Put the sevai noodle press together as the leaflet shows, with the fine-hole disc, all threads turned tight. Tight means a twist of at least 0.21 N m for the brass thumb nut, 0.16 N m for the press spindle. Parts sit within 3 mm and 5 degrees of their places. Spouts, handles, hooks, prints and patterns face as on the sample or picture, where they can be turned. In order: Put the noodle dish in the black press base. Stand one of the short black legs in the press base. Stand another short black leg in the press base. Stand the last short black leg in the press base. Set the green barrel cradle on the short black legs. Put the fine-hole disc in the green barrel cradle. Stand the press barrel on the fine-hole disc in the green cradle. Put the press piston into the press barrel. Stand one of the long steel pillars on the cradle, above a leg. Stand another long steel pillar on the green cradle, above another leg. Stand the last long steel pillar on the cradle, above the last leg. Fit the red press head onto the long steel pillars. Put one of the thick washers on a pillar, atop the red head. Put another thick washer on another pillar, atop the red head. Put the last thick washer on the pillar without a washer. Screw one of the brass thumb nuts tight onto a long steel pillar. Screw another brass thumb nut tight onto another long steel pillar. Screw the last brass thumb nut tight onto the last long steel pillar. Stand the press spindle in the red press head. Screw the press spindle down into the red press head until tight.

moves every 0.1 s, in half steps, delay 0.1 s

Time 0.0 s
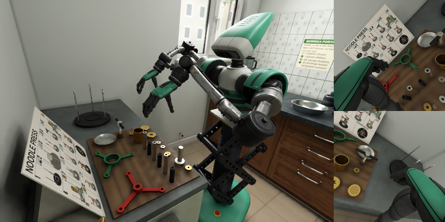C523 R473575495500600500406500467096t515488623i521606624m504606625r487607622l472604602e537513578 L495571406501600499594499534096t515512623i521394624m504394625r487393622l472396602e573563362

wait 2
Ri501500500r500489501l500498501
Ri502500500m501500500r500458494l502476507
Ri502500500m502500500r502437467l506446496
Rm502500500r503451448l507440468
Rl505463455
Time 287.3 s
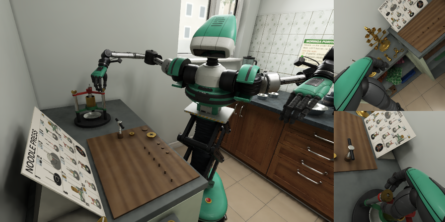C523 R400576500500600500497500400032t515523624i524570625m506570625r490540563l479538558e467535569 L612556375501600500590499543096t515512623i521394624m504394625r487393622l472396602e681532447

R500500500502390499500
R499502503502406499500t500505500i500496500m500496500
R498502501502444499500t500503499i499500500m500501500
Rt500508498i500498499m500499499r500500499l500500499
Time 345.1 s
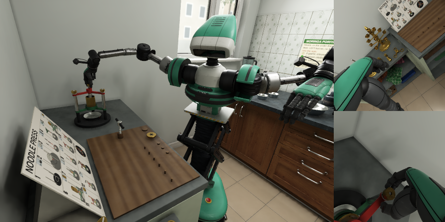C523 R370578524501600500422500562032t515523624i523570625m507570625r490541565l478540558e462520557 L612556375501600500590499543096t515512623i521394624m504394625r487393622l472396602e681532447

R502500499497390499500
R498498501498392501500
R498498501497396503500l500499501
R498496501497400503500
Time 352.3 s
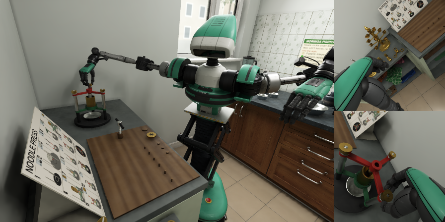C523 R370576525499600500469500405026t516526624i524566626m506567625r490540566l479539560e453547552 L612556375501600500590499543096t515512623i521394624m504394625r487393622l472396602e681532447

R500502500502470499500t501520494i498489496m500491497
R502500499t501518495m500493498r500500497l501500497
R502498499t501518495i499488497m500493498r500500497l500500497
Rt502519494
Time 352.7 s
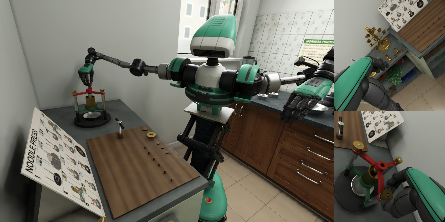C523 R370577525500600499486499401021t515528624i523565625m506564624r491540562l479539556e449548543 L611556375501600500590499543096t515512623i521394624m504394625r487393622l472396602e681532447

Rt503518495r500500497l500501498
Rt503517495i498491497m499494498r500500497l500501498
R501500502502502499500t503515496i498492498m499495499l500501498
Rt503514496i499493498m500496499r499501498l500501498
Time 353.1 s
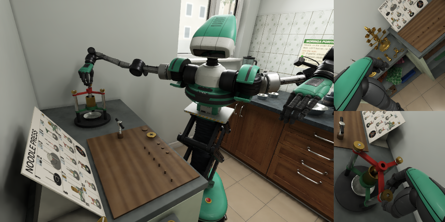C523 R370577525500600500486500401021t514528624i523564625m506564624r491540559l479540553e449548543 L612556375501600500590499543096t515512623i521394624m504394625r487393622l472396602e681532447

Rt504513497
R499500503503510501500t504512497m500496498l500501499
R498500505503522501500i499494498r500501499l500501499
R500498504503530501500t504512497m500497499
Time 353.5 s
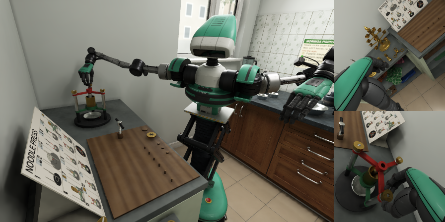C523 R370577525500600500482500402022t514528624i524564625m506564624r490541557l478541551e451549547 L612556375501600500590499543096t515512623i521394624m504394625r487393622l472396602e681532447

R500498500501534502500r500501499
R501498497500538500500t504513497i499492498m500495499r500502499e542434573
R502498499499540498500i499491498
R502500499499548498500m500495498
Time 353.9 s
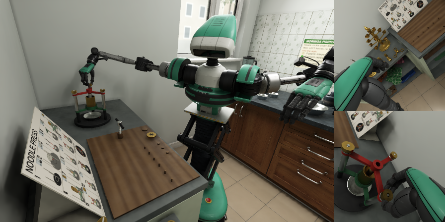C523 R370576525500600501460501408022t515528624i524565625m506565625r490543556l478542551e458540560 L612555375501600500590499543096t515512623i521394624m504394625r487393622l472396602e681532447

R502500499500574500500i499492498
R502500499500598500500t504512497i499493498m500496499
R504500500500608500500t503512497m500498499e552396515
R504502498500604500500t503511497
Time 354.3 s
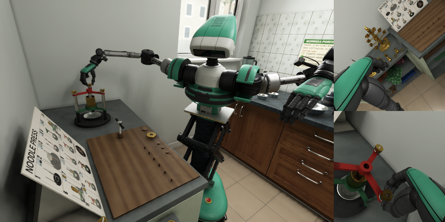C523 R369576526500600501420501441022t515528624i524565625m506565624r490543556l478542551e468524566 L612555375501600500590499543096t515512623i521394624m504394625r487393622l472396602e681532447

R503502497501584502500t503509498
R503500497501560502500t503509498m500496499e512430456
R501500497501546502500t503510498
R501502497501540502500
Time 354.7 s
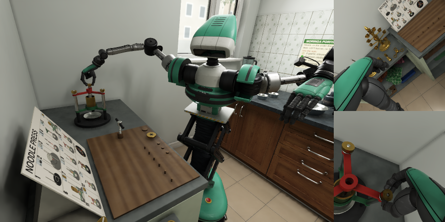C523 R369575525499600501401500488022t515528624i524565625m506565624r490543556l478542551e471510559 L612556375501600500590499543096t515512623i521394624m504394625r487393622l472396602e681532447

R503500497500540500500t503509498i499493498m500497499
R503500497500540500500t503510497
R501502497500560500500
R500502496500590500500t503509498e478472418
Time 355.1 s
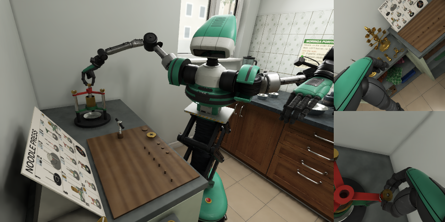C523 R369575525499600501401499513022t516528624i524565625m506565624r490543556l478542551e470505553 L612555375501600500590499543096t515512623i521394624m504394625r487393622l472396602e681532447

R500500496500610500500t503510498e461496414
R500500496500618500500t503512497i498492498m500496499
R498502496500618500500
R498500496500618500500t503511497
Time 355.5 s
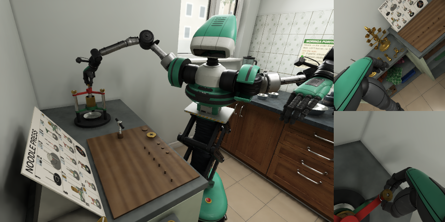C523 R369575524498600500438499579022t516528624i524565625m506565625r490543556l478542551e461505533 L612556375501600500590499543096t515512623i521394624m504394625r487393622l472396602e681532447

R500502496500598500500
R499502498500568500500
R499502498499546498500t503510498i499492498
R499502498499540498500
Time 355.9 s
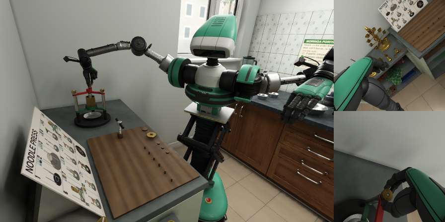C523 R369575524498600501493499600022t516528624i523565625m506565625r490543556l478542551e453515520 L612556375501600500590499543096t515512623i521394624m504394625r487393622l472396602e681532447

R499502498500540500500
R499502498500538500500t502508498i499493498m500497499
R499502498500526500500t501504499i499497499m500499499
Rt500499500i500501500m500501500
